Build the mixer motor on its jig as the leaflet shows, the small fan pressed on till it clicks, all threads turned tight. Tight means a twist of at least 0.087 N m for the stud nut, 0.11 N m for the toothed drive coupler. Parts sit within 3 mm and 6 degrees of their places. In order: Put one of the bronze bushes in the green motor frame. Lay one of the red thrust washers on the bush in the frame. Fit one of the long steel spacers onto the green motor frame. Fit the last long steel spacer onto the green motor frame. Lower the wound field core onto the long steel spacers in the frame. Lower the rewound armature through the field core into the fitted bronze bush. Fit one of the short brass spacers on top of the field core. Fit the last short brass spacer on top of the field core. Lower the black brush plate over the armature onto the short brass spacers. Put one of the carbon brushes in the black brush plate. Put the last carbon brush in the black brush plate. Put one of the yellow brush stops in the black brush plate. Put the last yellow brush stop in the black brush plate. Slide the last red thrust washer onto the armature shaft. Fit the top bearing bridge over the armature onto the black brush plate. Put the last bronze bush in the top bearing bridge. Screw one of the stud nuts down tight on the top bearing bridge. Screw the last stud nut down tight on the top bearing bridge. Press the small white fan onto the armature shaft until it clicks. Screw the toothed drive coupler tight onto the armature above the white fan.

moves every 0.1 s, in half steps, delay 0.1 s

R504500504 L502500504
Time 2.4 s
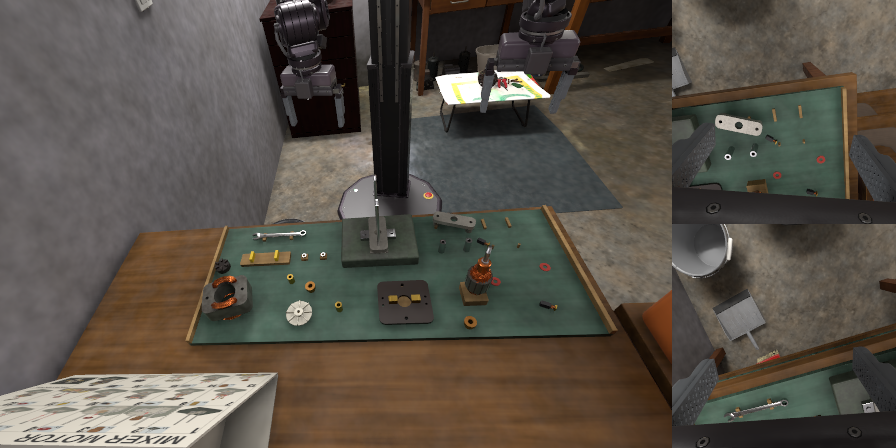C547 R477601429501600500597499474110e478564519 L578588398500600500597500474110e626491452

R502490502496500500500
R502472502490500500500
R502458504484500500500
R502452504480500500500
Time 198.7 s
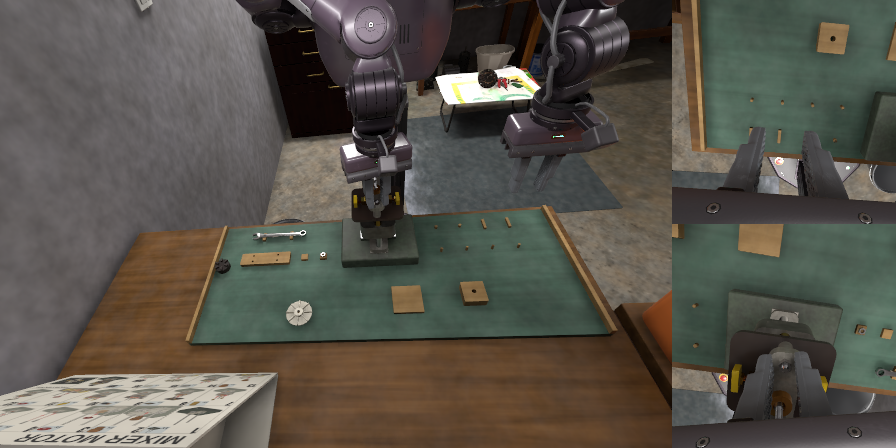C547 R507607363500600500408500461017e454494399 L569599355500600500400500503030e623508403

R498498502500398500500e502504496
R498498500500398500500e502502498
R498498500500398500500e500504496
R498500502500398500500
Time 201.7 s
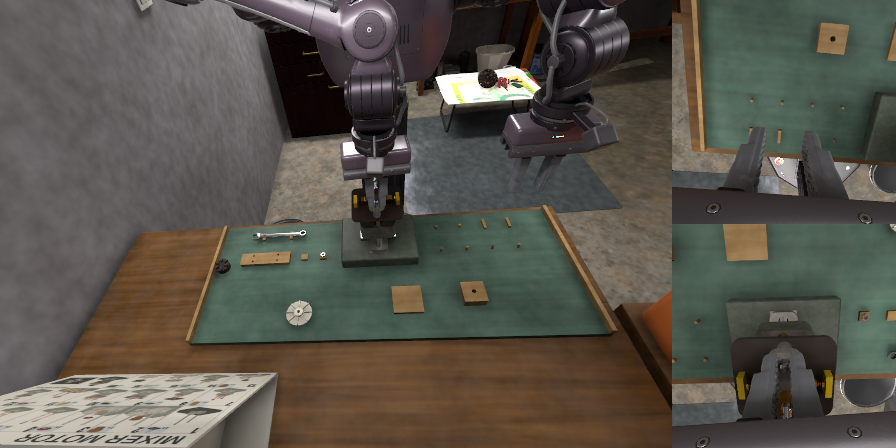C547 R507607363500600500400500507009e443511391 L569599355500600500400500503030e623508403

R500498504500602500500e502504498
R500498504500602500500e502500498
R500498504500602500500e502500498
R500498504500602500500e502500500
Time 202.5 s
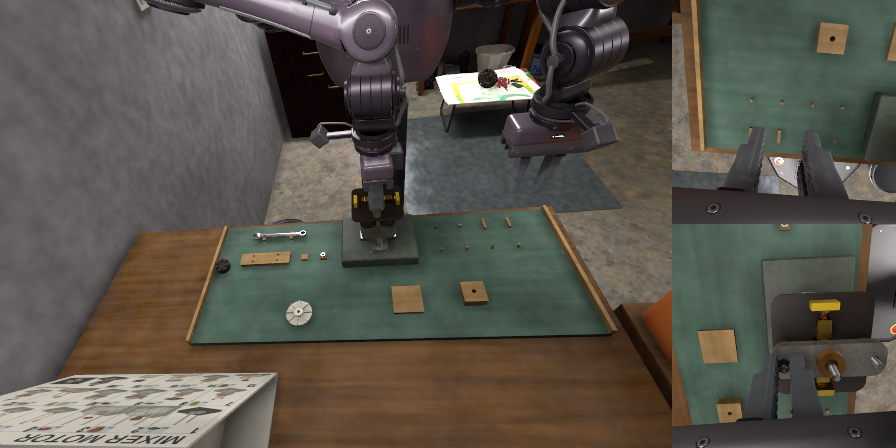C547 R507607363500600500519500598009e442513390 L569599355500600500400500503030e623508403

R500498504500602498500e502498500
R500498502500602498500
R500498502500602500500e502508496
R500498502500596500508e504498500
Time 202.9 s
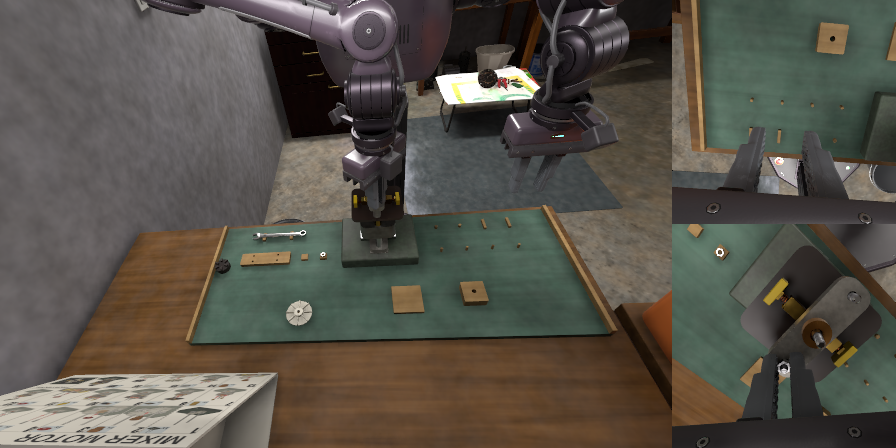C547 R507607363500600500583500556009e442514390 L569599355500600500400500503030e623508403

R500498502500568500500
R500498502500536498500
R500498502500514498500
R498498504500504500500
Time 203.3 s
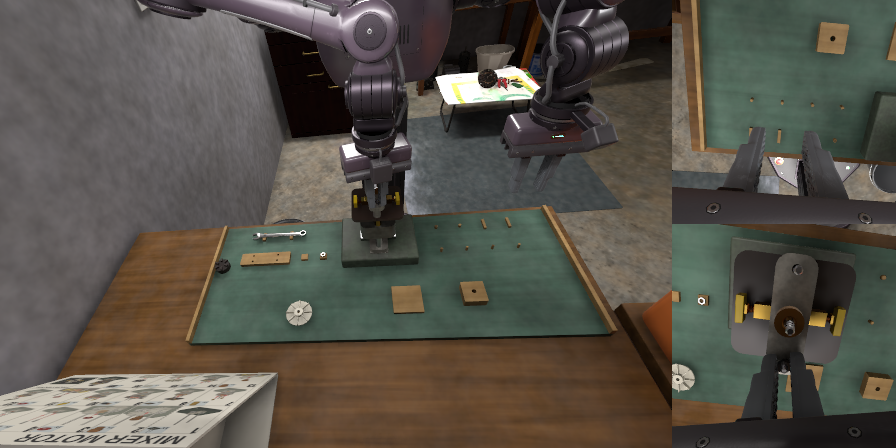C547 R507607363500600500599500515017e442515390 L569599355500600500400500503030e623508403

hold
R498500502
hold
hold
hold
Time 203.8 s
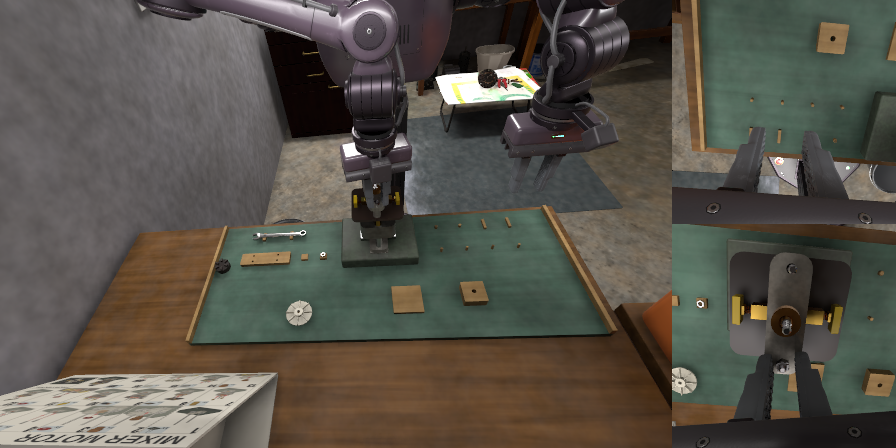C547 R507607363500600500599500515017e442515390 L569599355500600500400500503030e623508403

R498498502500456500500
R498498502500412500500e510478506
R498498504500400500500
R498498504500398500500
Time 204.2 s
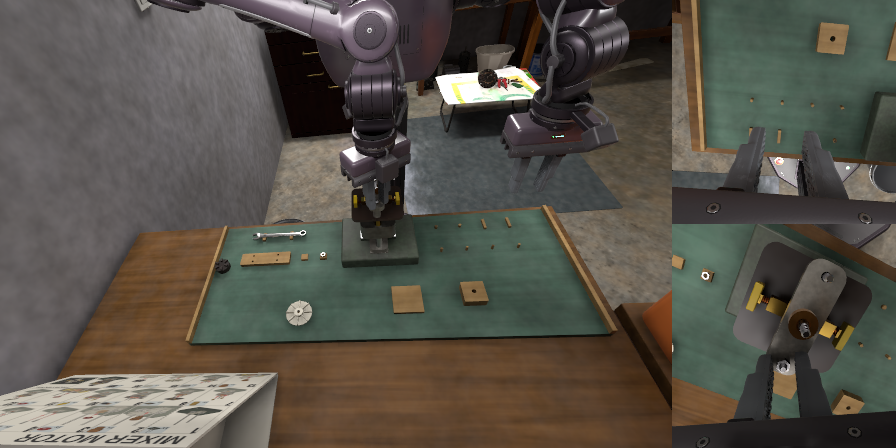C547 R507607363500600500578500563017e443511391 L569599355500600500400500503030e623508403

R498498502500398500500e512476508
R498498500500398500500
R498500502500398500500
R496500502500398498500e514476510
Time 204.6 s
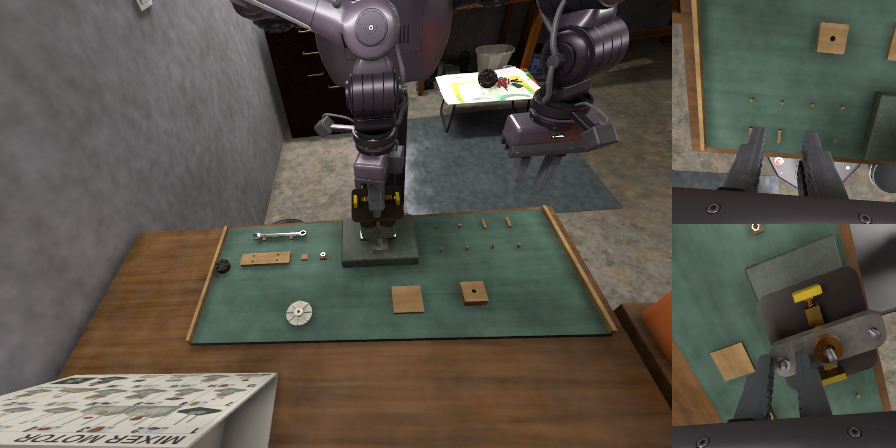C547 R507607363500600500510500600017e446506393 L569599355500600500400500503030e623508403

R498498504500398498500
R498498504500398500500
R498498502500398500500e520478512
R498498500500398500500
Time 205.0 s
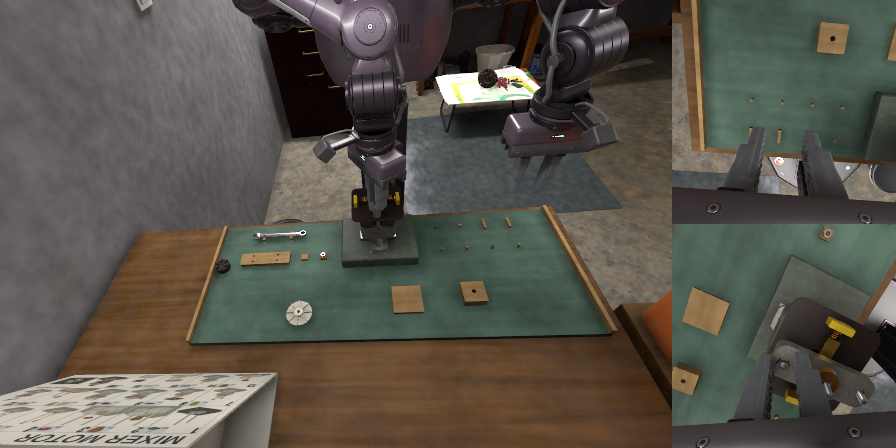C547 R507607363500600500436500577017e449500396 L569599355500600500400500503030e623508403

R498498502500398500500
R498498504500398500500e522476514
R498498502500398498500
R498498502500398498500e508492504
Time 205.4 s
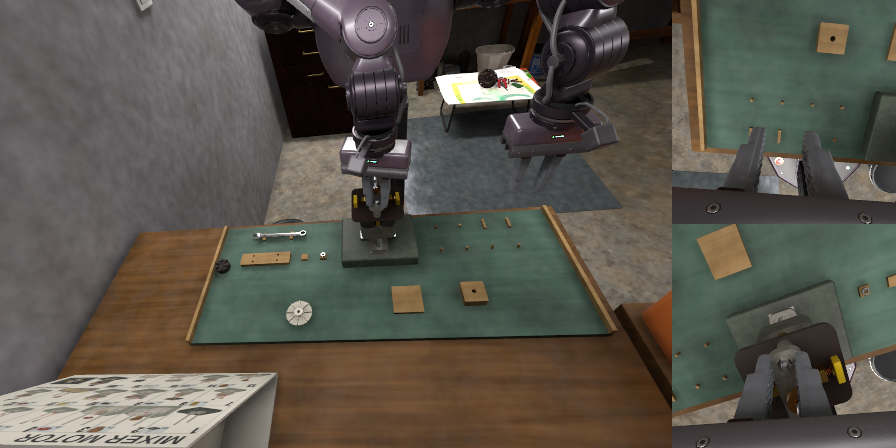C547 R507607363500600500402499518017e453496398 L569599355500600500400500503030e623508403

R498500502500398500500e500504496
R498500502500400500500
R498498502500400500500e500504498
R498498502500398498500e496506496
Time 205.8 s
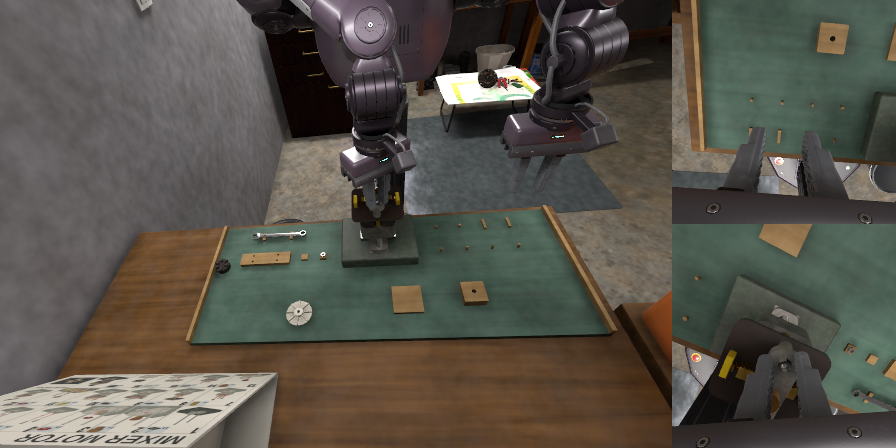C547 R507607363499600500418500443017e454494399 L569599355500600500400500503030e623508403

R498500502500398498500e500504496
R498498502500398500500e502504496
R498498502500398500500e504500498
R498498502500398500500e504500500
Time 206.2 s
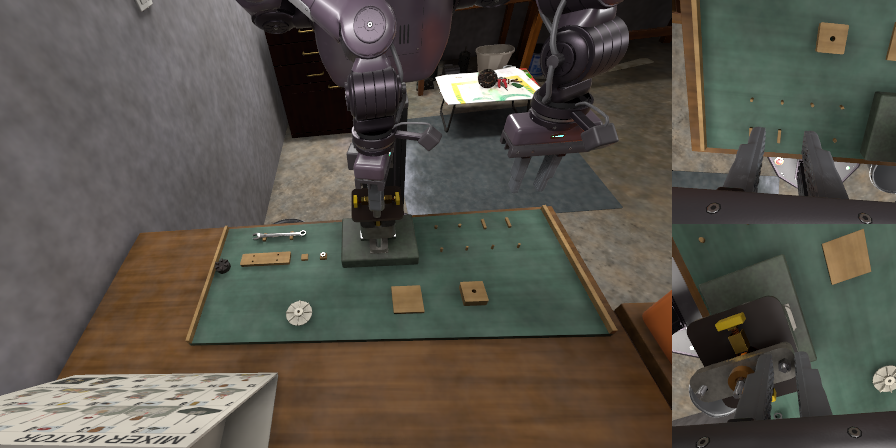C547 R507607363500600500483500401017e454495399 L569599355500600500400500503030e623508403

R498498502500398500500e506498500
R498500502500404500490e500504496
R498500502500432500500
R498500502500464500500
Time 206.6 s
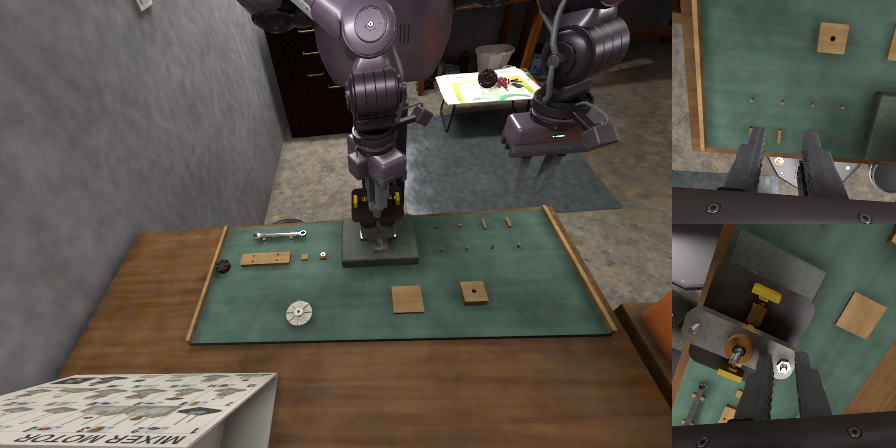C547 R507608363500600500557500418017e454494399 L569599355500600500400500503030e623508403

R498498502500486500500
R498498504500496498500
hold
hold
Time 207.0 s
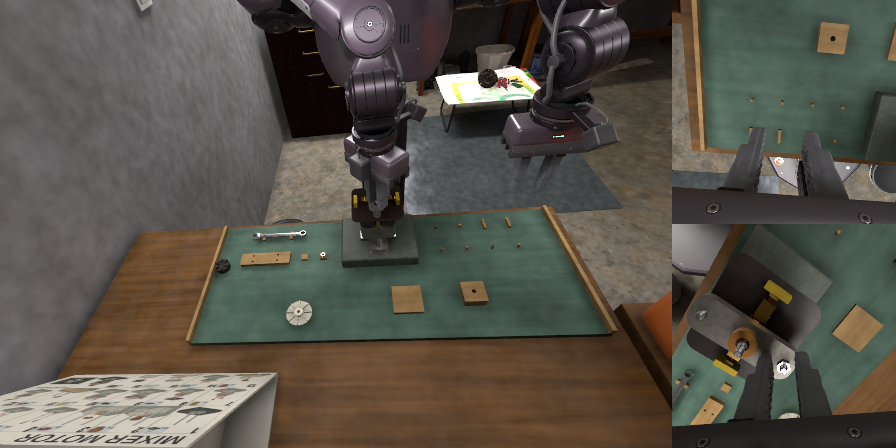C547 R507607363500600500562500422014e454494399 L569599355500600500400500503030e623508403

hold
hold
hold
R498500502500544500497
R498500502500588500500
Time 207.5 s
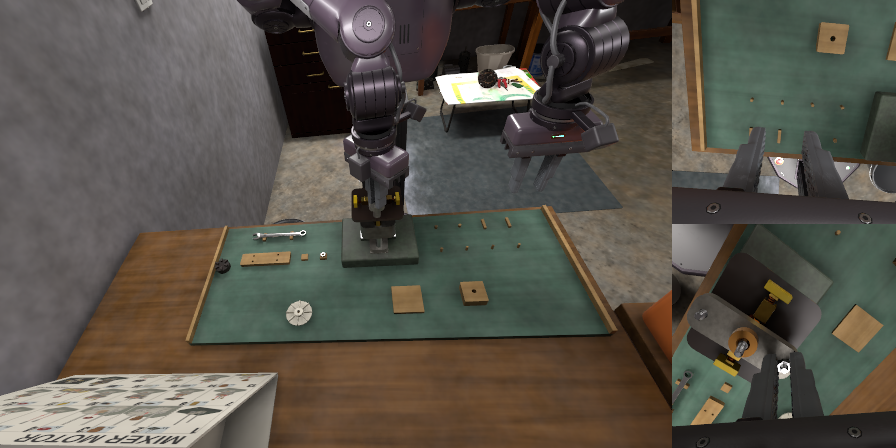C547 R507607363500600500558500419009e454494399 L569599355500600500400500503030e623508403

R498500502500602500500
R498500502500602500500
R498500502500602500500
R498500504500602500500
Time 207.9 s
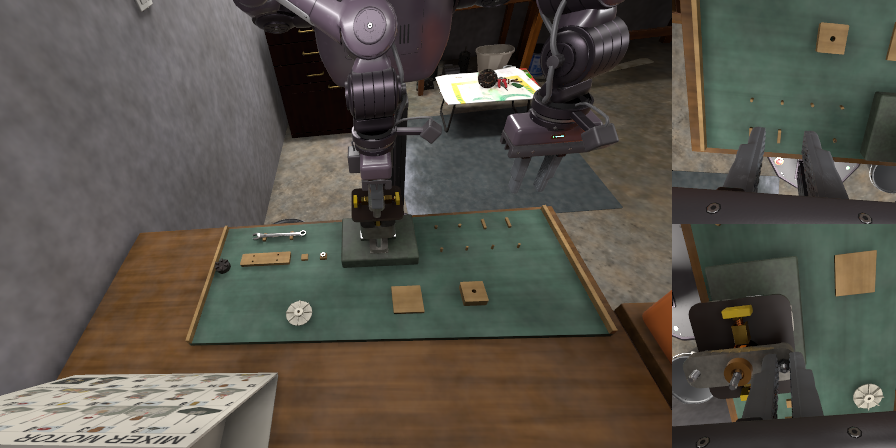C547 R507607363500600500484500401009e450499396 L569599355500600500400500503030e623508403

R498500504500602500500
R498500504500602500500e490524488
R498500504500602500500
R498500504500602500500
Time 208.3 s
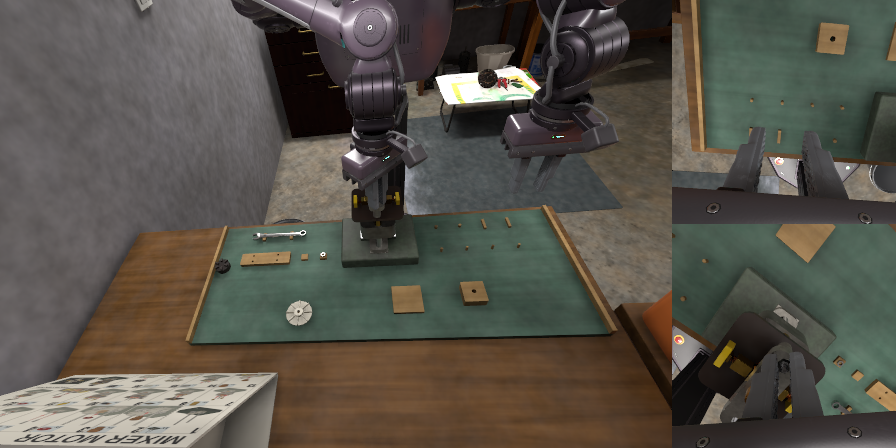C547 R507607363500600500419500442009e446505393 L569599355500600500400500503030e623508403

R498498504500602500500
R498498504500602500500e494526490
R498498504500602500500
R500498504500602500500e496520492
